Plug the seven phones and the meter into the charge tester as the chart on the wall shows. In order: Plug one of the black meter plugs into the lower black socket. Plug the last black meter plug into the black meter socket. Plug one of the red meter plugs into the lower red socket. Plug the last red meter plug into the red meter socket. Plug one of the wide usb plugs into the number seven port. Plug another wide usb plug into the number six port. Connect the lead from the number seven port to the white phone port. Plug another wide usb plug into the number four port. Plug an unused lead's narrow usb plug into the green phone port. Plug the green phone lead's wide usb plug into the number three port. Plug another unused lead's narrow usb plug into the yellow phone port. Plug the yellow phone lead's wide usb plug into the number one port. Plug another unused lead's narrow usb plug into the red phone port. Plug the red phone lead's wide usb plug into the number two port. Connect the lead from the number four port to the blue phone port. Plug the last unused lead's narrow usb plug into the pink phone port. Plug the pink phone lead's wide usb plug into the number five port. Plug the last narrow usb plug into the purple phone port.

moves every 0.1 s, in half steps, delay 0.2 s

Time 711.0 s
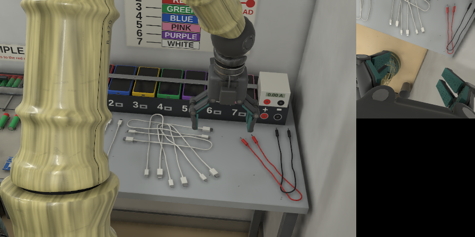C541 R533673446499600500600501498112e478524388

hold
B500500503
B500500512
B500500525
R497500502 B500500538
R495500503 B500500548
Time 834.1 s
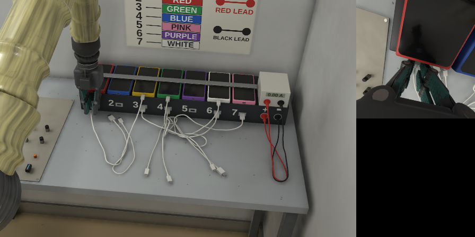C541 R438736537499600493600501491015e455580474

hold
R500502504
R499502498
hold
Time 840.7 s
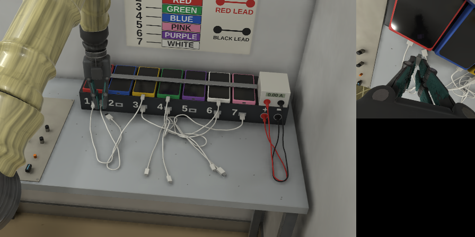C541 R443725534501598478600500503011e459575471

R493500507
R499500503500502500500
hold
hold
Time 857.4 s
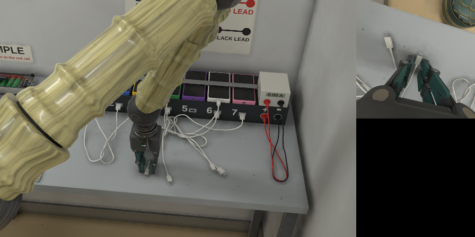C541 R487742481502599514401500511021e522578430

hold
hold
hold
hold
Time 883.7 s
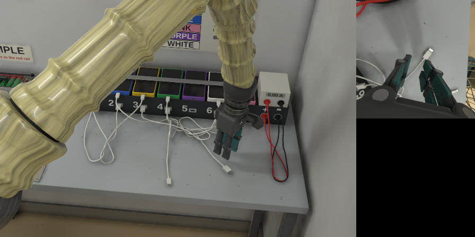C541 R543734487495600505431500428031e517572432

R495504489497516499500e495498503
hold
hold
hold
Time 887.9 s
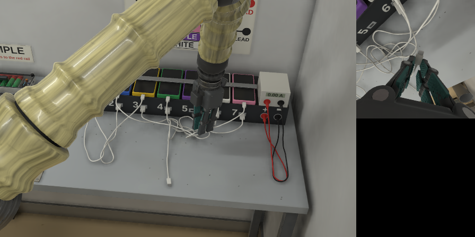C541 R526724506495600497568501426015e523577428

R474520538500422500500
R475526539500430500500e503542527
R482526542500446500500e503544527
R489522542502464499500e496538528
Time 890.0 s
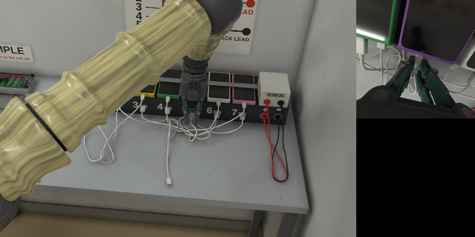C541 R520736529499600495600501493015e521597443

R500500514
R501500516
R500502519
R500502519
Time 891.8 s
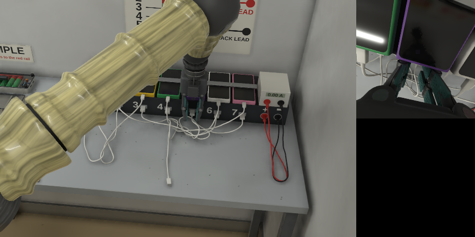C541 R520735532499600495600501492027e520597443

R489464464500544500500
R485470453498562501500e493446478
R482476445498574501500e489444479
R482480441497582499500e481440481
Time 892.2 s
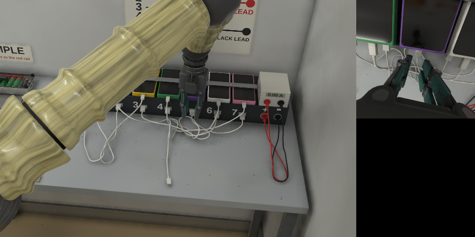C541 R519728526498600496595501468027e519587439

R482486441498584501500
R482494441498584501503
R480504442498584501500
R480510442500584500500
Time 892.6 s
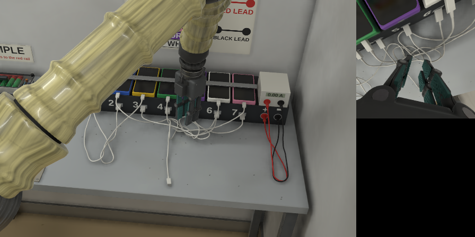C541 R515724513495600497559501419027e514574436

R483514442500584500500e461464510
R483514442498584501500e464470511
R482516441498584501500e462472515
R480516442500582500500
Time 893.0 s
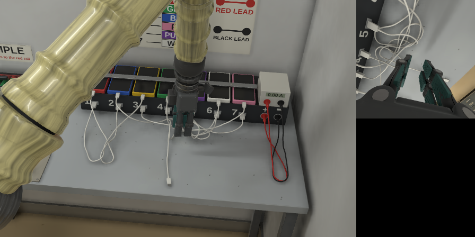C541 R511727501494600501499501400030e506566438

R480514442500582500500
R480514442500584500500
R480516442501584502500
R483518442501582502500
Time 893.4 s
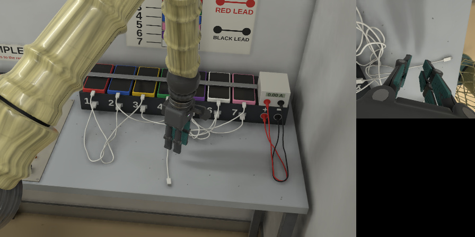C541 R507730488495600504440500420030e497561442

R485516446500576500500
R485512453500568500500
R488508465500550500500
R493506478500530500500
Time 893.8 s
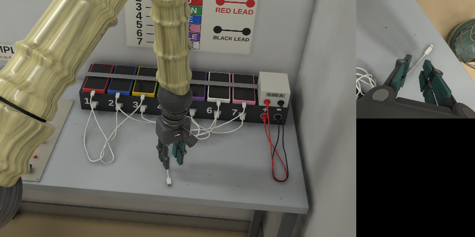C541 R503734476498600507405500468030e492559444

R495504489500514500500
hold
hold
hold
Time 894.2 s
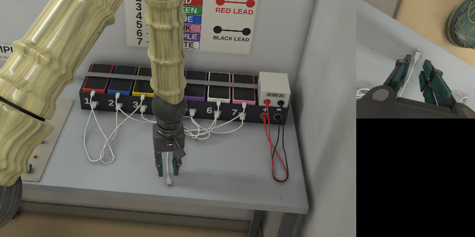C541 R502735472499600508401500488030e492559445

R503508501500500500496
R503518501500500500491
R503530501
R501534502
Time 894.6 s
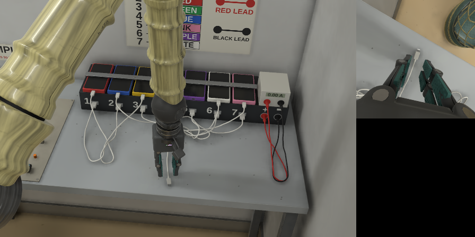C541 R502736472499600508401500488023e493561445

R501528502
R500518500
hold
hold
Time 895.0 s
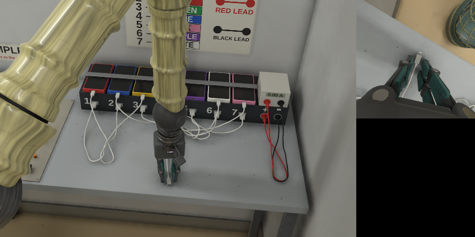C541 R502743472499600507401500488021e495567448

R498502501500502500479
hold
R500502500
hold
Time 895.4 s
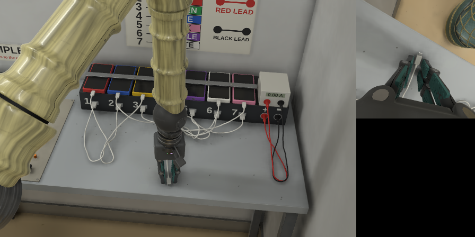C541 R502743472499600507401500489011e495567448

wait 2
R499492498
R499482498500498500500
R499466503500494500500
R500458507500488500500
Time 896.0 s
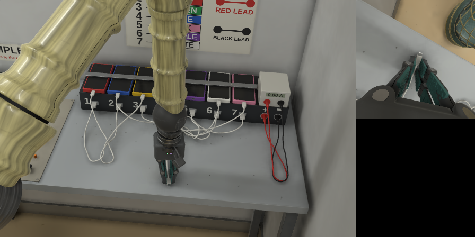C541 R502742472499600508401500489011e495565447

R504460514499472498500
R509466525499452498500
R512476535498434501500e517492478
R515484543500422500500e533504477
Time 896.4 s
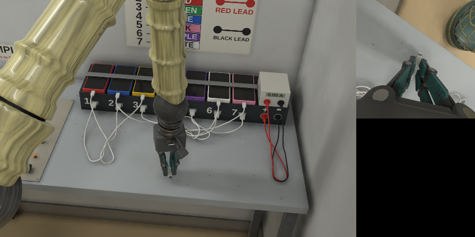C541 R503734474498600507404501472011e492559444

R516488544500418500500e535510480
R516488544500416500500e538512481
R514488545500416500500e541516479
R517488546500416500500e544520477
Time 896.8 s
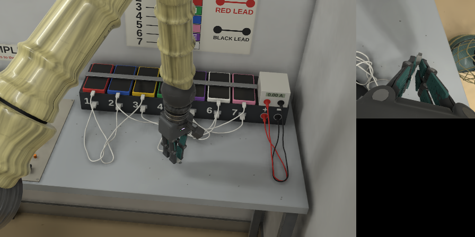C541 R506730483495600505435500424011e499560439

R517488546499418498500e544524477
R516488544500418500500e547528477
R514488545500416500500e547530480
R514488545500416500500e543534482
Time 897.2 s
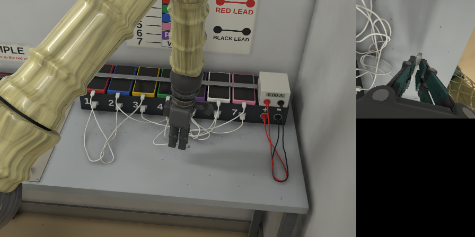C541 R510728493493600501493500400011e509565435

R516488544500416500500e542536483
R516490544500416500500e537538488
R515488547502416499500e533538493
R514488545500418500500e528538496
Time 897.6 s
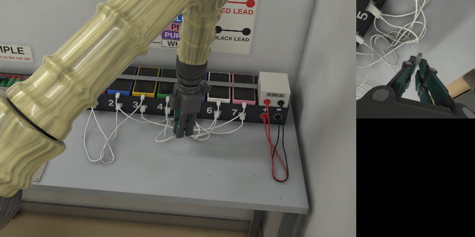C541 R513725503494600496554500416011e518573431

R514488545500418500500e522538501
R514490545500422500500e518538505
R513492546500438500500e509532511
R511494547500456500500e503530517
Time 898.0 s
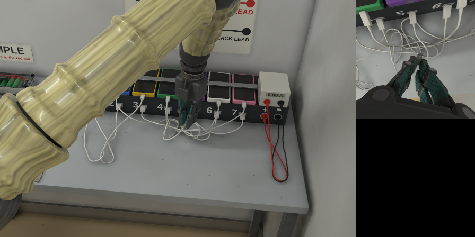C541 R517723513497600493593501463011e523581431

R505498546502474499500e496526524
R503502546502488499500e491522527
R500504538e490520525
R500506526e493516519
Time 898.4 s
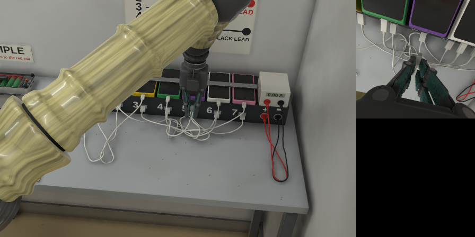C541 R519722523499600493600501492011e523587436

R501506516e496512512
R500504507e498508508
Re499502503
R498498501
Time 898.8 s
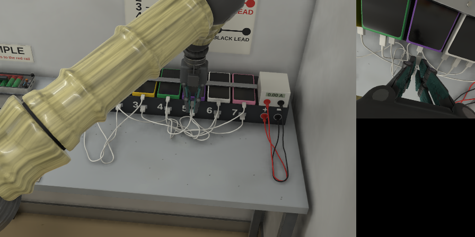C541 R520723528499600493600501492011e521590439

hold
hold
R500500504497500499500
R503500508
R502500511
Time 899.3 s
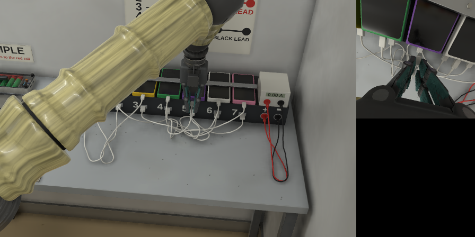C541 R520723528499600493600500492011e521590439

R502498511
R499498510
R499498510
R500500512
